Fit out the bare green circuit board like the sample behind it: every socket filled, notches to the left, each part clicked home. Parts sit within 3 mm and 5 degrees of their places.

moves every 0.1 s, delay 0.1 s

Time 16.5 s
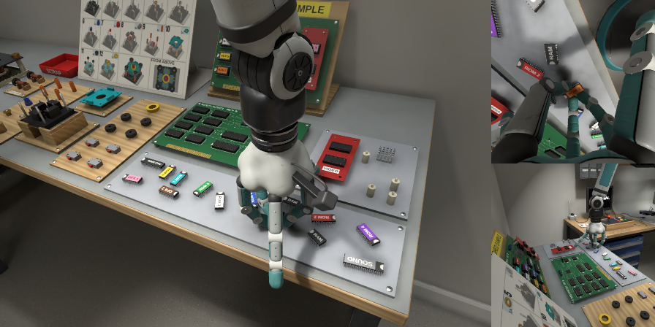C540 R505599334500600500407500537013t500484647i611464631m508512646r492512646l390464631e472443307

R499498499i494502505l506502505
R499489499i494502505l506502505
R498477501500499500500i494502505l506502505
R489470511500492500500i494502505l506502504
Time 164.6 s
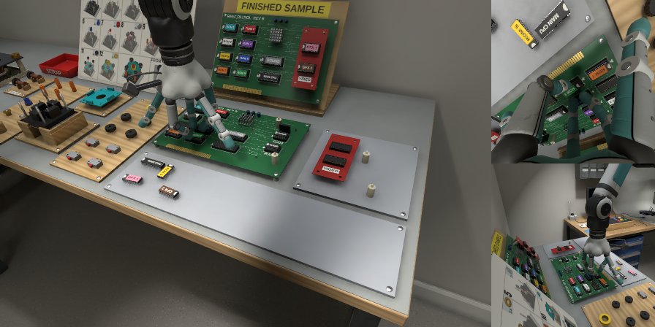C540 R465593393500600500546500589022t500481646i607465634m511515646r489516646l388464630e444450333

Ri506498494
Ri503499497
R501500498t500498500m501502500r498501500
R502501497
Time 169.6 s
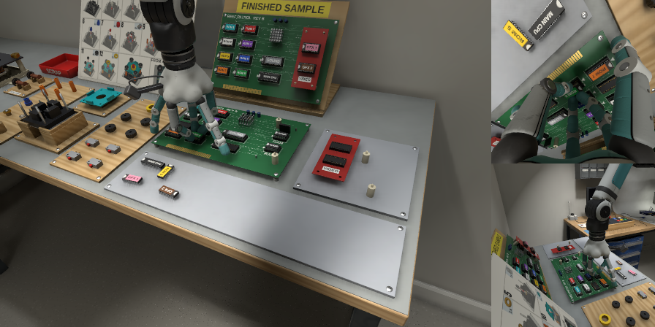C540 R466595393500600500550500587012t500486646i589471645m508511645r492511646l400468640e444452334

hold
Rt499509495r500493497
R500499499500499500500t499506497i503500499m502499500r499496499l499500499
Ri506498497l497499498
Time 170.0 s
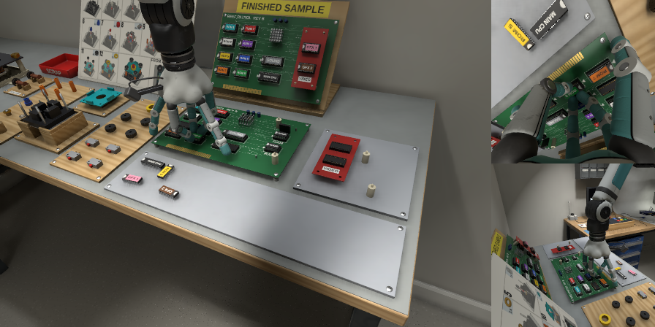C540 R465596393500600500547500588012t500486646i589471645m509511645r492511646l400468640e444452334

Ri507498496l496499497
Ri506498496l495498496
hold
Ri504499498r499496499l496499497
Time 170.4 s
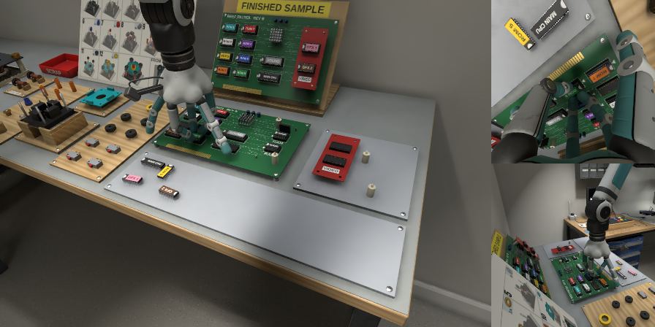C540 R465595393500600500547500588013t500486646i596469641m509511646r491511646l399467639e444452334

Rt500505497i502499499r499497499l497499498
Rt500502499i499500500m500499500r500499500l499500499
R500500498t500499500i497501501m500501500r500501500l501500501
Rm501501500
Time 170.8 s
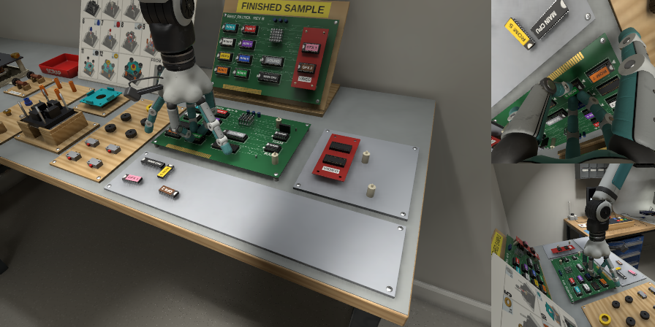C540 R465595393500600500547500588013t500485646i597468640m509511646r491511646l398467638e444452334

Rt500499500r499501500l501500501
R500500499m502501500r498501500
Rt500498499m502502500r497503500
hold
Rt500498500m502503501r497503501
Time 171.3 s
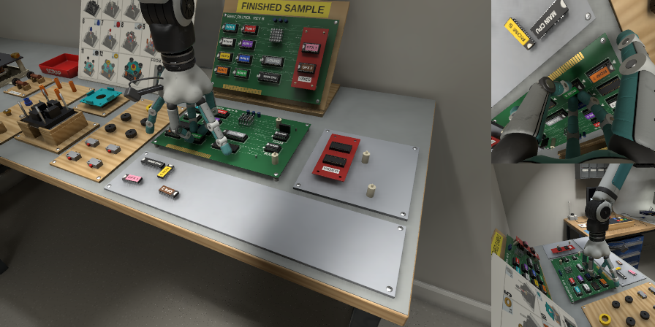C540 R465596393500600500547500588017t500483646i596469641m510513645r490513645l399467639e444452334

Rt500499500
Ri506498497m500501501r499501501l495498496
R500497499t500499500i509497495l492497493
R500494499i513496491l492498493
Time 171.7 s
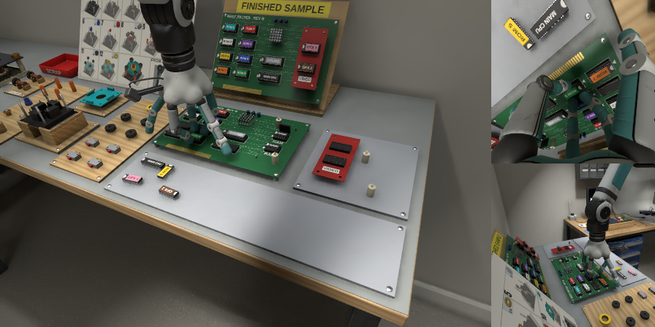C540 R465596393500600500547500588022t500481646i601467639m512515647r488515646l396466637e444452334

R500492498i510497492l493498494
R500492498t500500501i508498494
R500494499i505499496l494498495
Rm500501500l493498494
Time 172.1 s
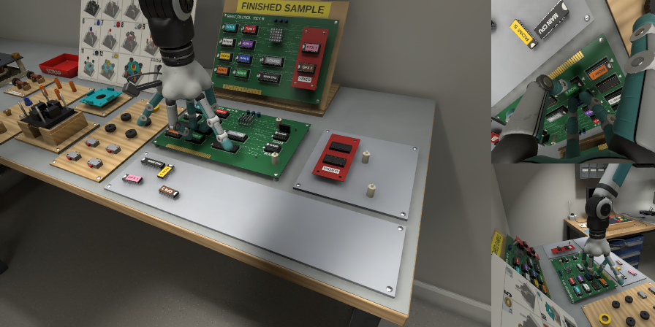C540 R465593393500600500547500588022t500481647i612464630m511515647r488515647l392465634e444450333

R500499499l496499496
Rl497499497
hold
Rl496499496
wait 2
R499499496t500504500m498497500r502498500l498499498
R497499493t500505500m497496500r503496500
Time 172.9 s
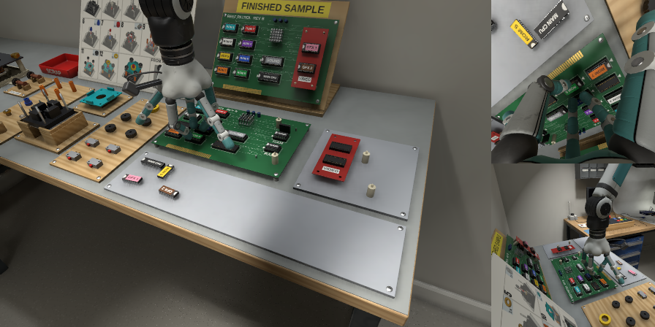C540 R465593392500600500547500588021t500482647i613464629m511515647r489515647l389464631e444450333

R497499492t500503500m498498500r502498500
R497499493t500503499i498500502m498498499r502498499l499500499
R498500495t500501500i500499500m499498500r501499500l498499498
Rt500503499i499500501m499498499r501499499l499500499
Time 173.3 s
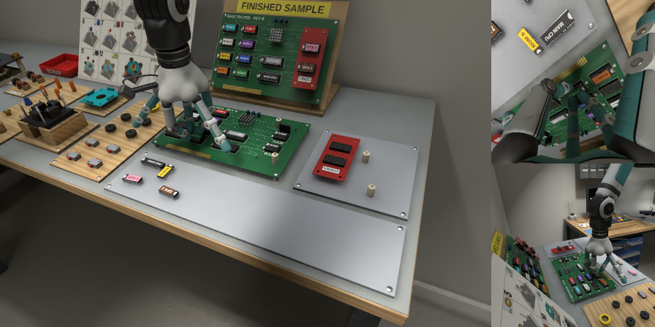C540 R464593390500600500547500588013t500486647i612464630m509512646r491512646l389464631e443449332

R500502498t500502499i499500501r501499499l500499500
R500505498t500499500i501500499m500499500r501499500l498499498
R499506498i501500499m500500501r500500501
R499508496l498500498
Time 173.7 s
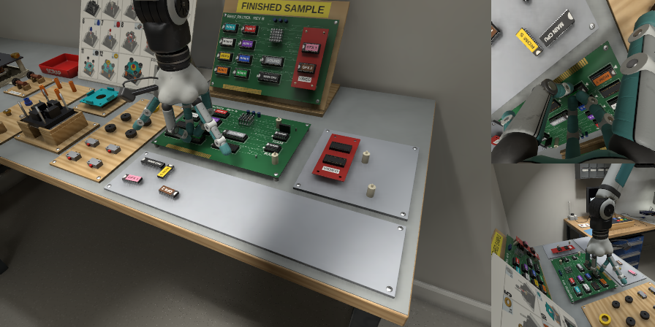C540 R464594390500600501547500588010t500486646i611464630m508509645r492510645l388463630e443449332

R498512494i502499498m501502502
R498514493m501503502r500503502
R498514492m501504503
R497514492i501500499m501505503r501504503
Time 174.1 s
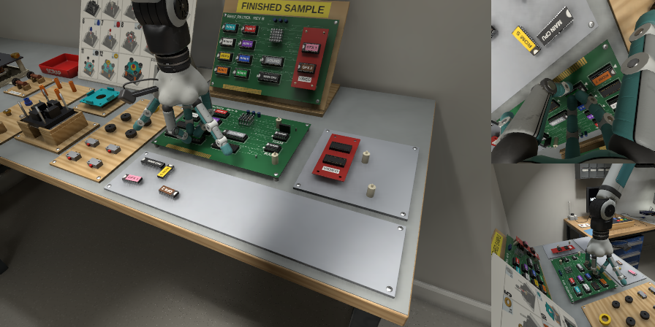C540 R464595390501600502547498588009t500486647i613463629m508508645r492508645l387464629e444450333

Rm501506504r501505503
Rm501507504
Rr501506504
Rm502508505
Rr501507504
Rm502509505r500508505
R498513493t500498500m503511505r499510505
R498507493t500495500m506515505r496514505
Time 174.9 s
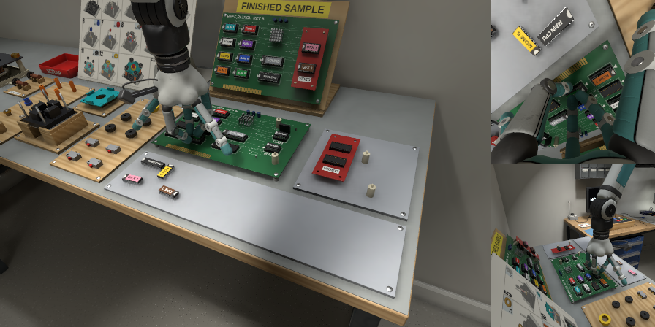C540 R464594390501600502547498588010t500486647i613463629m508509645r492509645l387464629e443450333

R497498493t500494500m507517504r494516504
R497482494m508516504r493515504
R495468493m507512502r493511502
R484470481m500497498r499497498
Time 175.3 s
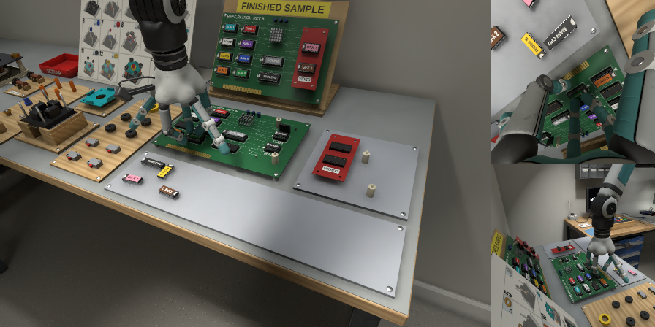C540 R463592389500600500547500588032t500480647i613463629m513523649r488522649l387464629e443447331

R473482470500499500500m498492497r501493497
R472494470m497491498r502492498
R477500475m498495499
R484503482
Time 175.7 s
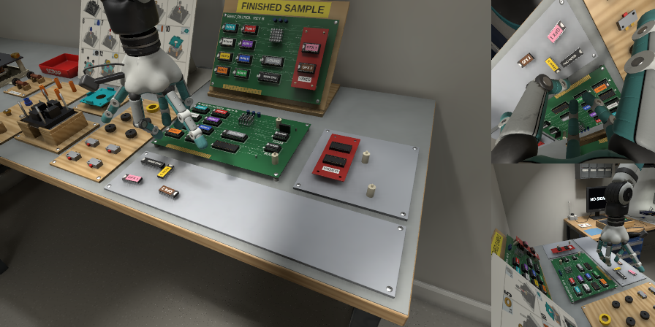C540 R452583378500600500546500589028t500479647i613463629m513519647r487518647l387464629e436435323

R490503487
R495501493
R498500497
hold
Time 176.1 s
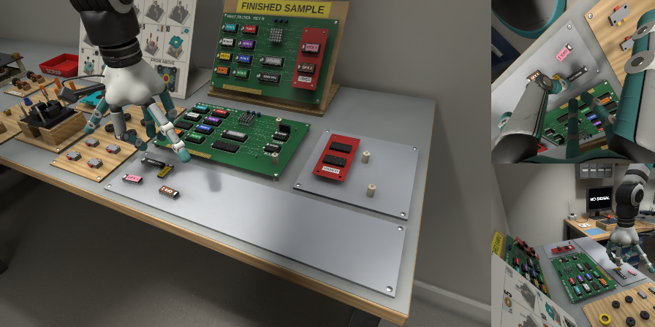C540 R448584374500600500546500589026t500479647i613463629m512517647r488517647l387464629e434434322

hold
hold
R498507500
R495516501
R493525502500499500500
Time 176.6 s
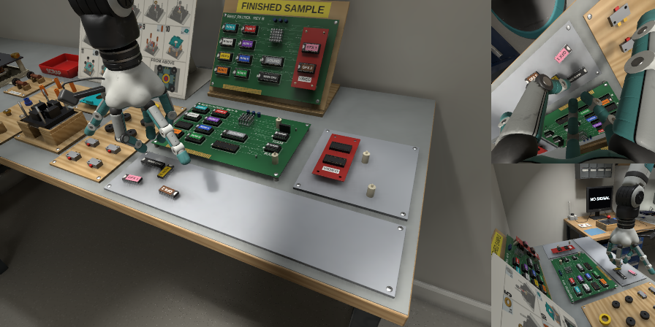C540 R447588374500600500546500589026t500479647i613463629m512517647r488517647l387464629e434437325

R494528502
R496524500
R499516499
R500507498
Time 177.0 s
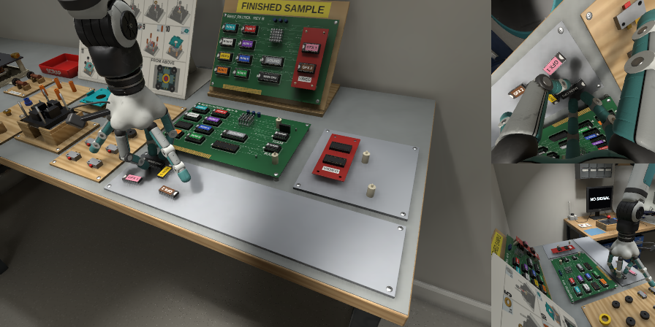C540 R445598375500600500545500589026t500479647i613463629m512517647r488517647l387464629e435444331

hold
hold
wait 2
Rt500503500m498497500r502497500
Rt500505500m497496500r503496500
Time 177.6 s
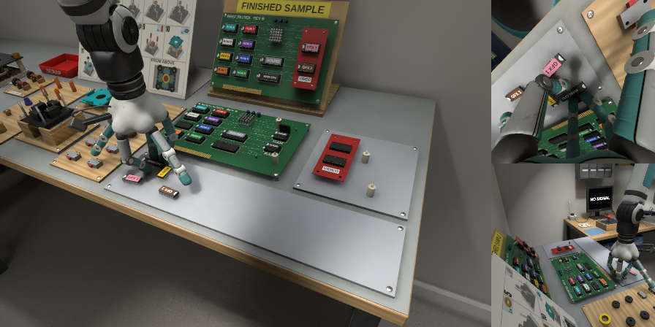C540 R446599375500600500545500589024t500480647i613463629m512517647r488516647l387464629e435444331

Rm497496500r503496500
Rt500505500m497496500r503496500
Rt500501500m497496500r503496500
Rt500501499m499499499r501499499
Rt500505497i498501502m498497497r502497497l502500502
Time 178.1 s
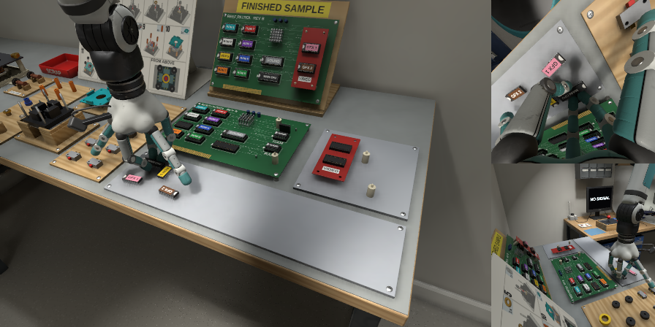C540 R446598375500600500545500589015t500483647i613463629m509513647r491512648l387464629e435444331

Rt500509495i494502505m497495496r503495496l506502505
Rt500509495i494502505m496494496r504494496
R500500499i494502505l506502505
R500495499i494502505l506502505
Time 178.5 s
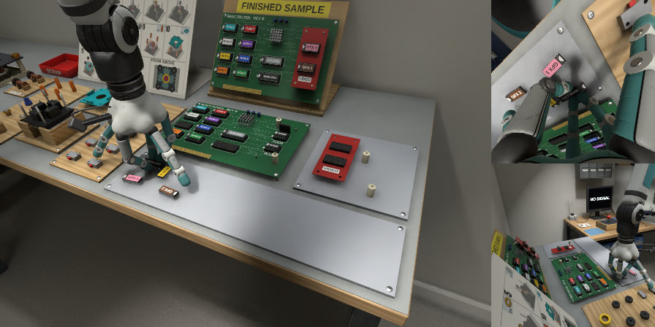C540 R445599375500600500545500589014t500485646i608465633m508512646r492512646l393465634e435445331

R500486499i494502505m497494497r503494497l506502505
R506476501i494502504l506502504
R517469503i494502504l506502504
R531473507i493502504r503493497l507502504
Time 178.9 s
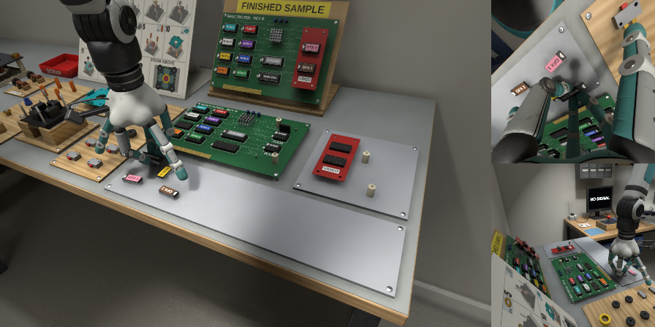C540 R447592376500600500545500589013t500485646i601467639m508512646r492512646l400467639e436439326

R545485511i493502504l507502504
R553495514i493502504l506502503
R555499514i494502503l505502503
R548504512l505501502
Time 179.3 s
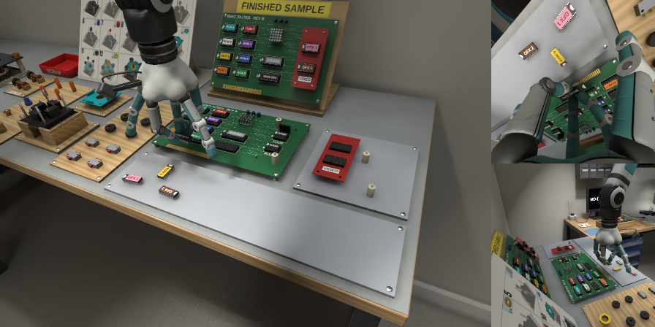C540 R467586381499600500545500589013t500485646i593470643m508512646r492512646l407470643e446442325

R538510509
R525513505
R511514502
R502511500
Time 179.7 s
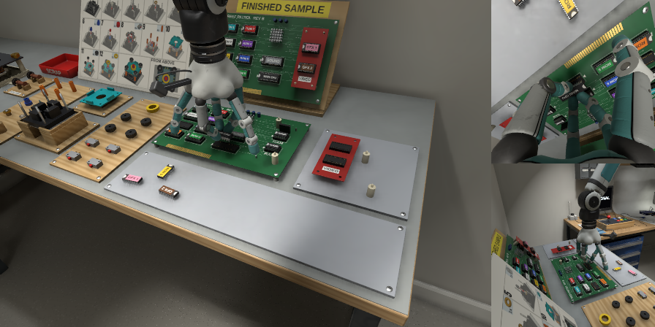C540 R482591384499600500545500589013t500485646i590471645m508512646r492512646l411471645e453449328

hold
R500500499
hold
Ri499500501m498494497r503493496
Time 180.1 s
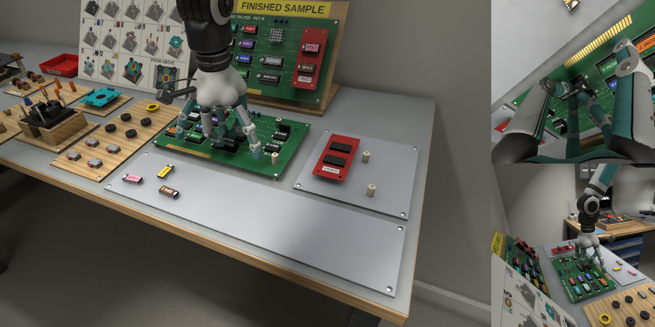C540 R482593384500600500545500589013t500485646i590471645m508512646r492512646l411471645e453450329

hold
hold
R499500498500499500500
R499502498500498500500
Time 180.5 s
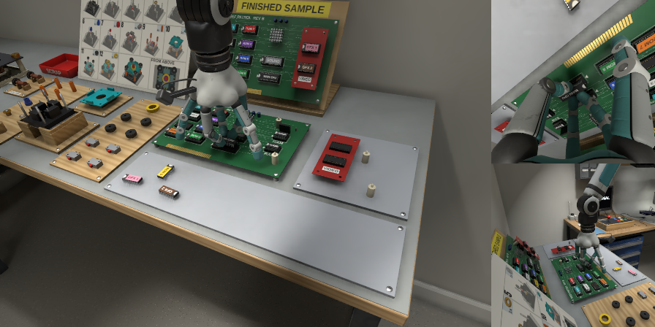C540 R482594384500600500545500589013t500485646i589471645m508512646r492512646l411471645e453450329

R499503498
R500503499
R500502499
R500501499
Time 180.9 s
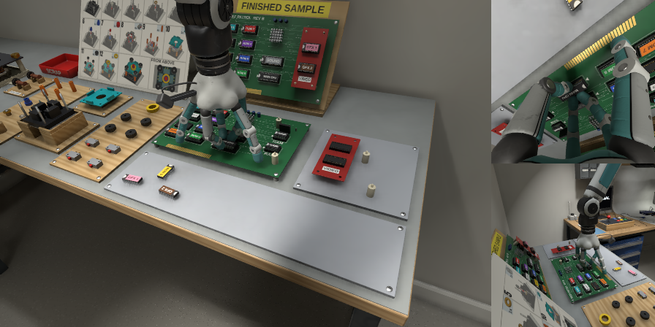C540 R482595384500600500544500590013t500485646i589471645m508512646r492512646l411471645e453451329

hold
hold
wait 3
Rt500504498m499497499r501496498
R500500499t500501500m500499500r501500500
